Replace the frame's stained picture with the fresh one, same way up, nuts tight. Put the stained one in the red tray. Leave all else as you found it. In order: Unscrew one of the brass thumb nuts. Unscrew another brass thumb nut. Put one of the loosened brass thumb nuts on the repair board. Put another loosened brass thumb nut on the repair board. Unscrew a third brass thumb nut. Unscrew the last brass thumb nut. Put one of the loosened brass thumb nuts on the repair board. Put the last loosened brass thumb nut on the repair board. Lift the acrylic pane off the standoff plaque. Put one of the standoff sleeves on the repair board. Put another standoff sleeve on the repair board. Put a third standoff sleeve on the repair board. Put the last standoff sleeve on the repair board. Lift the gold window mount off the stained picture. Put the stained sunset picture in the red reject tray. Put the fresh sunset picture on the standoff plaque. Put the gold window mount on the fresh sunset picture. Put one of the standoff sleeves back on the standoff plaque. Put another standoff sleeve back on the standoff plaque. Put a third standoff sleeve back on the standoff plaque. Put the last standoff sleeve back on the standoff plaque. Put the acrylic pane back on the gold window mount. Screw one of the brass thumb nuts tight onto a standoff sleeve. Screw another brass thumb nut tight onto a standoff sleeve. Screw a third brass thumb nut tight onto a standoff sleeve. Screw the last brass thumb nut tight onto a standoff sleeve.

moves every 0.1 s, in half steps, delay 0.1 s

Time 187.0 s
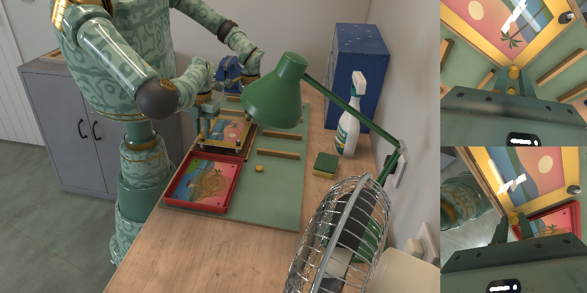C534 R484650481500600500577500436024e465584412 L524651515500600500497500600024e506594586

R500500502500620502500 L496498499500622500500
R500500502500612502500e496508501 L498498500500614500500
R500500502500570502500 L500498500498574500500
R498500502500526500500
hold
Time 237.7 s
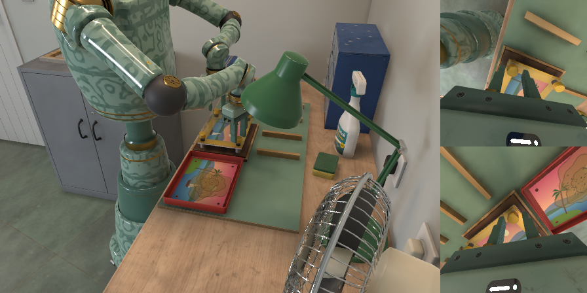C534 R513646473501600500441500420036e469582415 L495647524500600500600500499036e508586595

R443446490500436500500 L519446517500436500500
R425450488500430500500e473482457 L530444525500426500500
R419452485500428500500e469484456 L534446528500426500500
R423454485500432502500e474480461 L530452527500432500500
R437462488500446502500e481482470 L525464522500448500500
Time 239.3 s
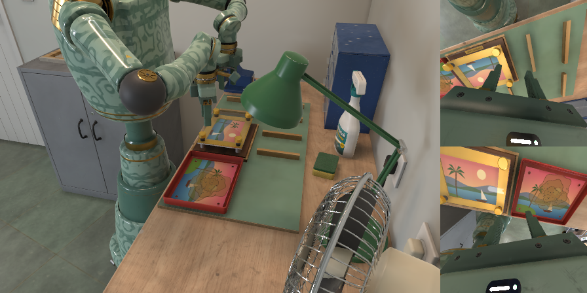C534 R489629469500600500517500401050e461575402 L505629532500600500570500571050e512571604

done
